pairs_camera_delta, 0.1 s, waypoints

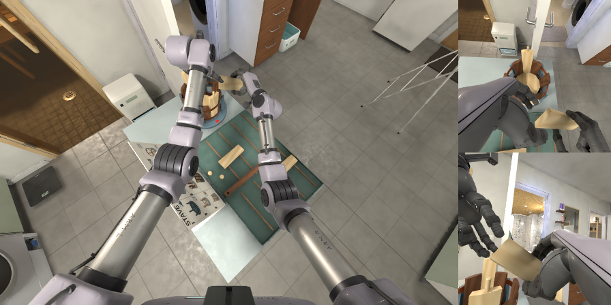R 21 -305 727, -64 -21 74, 2 -97 -26, 43, tips 15 17 124, 23 75 125, 5 75 125, -12 43 55, -28 40 51. L -56 -292 672, 73 15 66, 64 20 -75, 49, tips 15 -15 124, 23 -79 125, 5 -79 125, -11 -40 66, -27 -38 59. Base. Head 0 69. Camera 856, 0 -36 -93

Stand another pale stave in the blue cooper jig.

R: position x=+0 y=+1 z=+0 grip=-15 thumb thumb_x=+1 thumb_y=+14 thumb_z=-2 index index_x=+0 index_y=-6 index_z=-1 middle middle_x=+0 middle_y=-6 middle_z=-1 ring ring_x=+0 ring_y=+0 ring_z=+0 little little_x=+1 little_y=-2 little_z=+1 | L: position x=+14 y=-1 z=+11 rotation rx=+0.0 ry=-0.2 rz=-0.7 grip=-28 thumb thumb_x=+0 thumb_y=-15 thumb_z=+0 index index_x=-1 index_y=+15 index_z=+0 middle middle_x=+0 middle_y=+15 middle_z=+0 ring ring_x=+0 ring_y=+0 ring_z=-1 little little_x=+0 little_y=+0 little_z=+0 | base forward=+0 left=+0 turn_left=+0.0 | head pan=+0.5 tilt=+0.0
